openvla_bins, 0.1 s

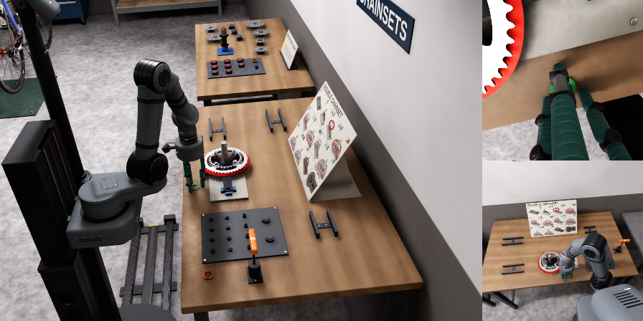R -175 91 1747, 5 82 57, 56 45 -70, 44. Base. Camera 1070, -5 -82 -57

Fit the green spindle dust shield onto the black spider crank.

128 128 128 128 128 128 68 128 128 128
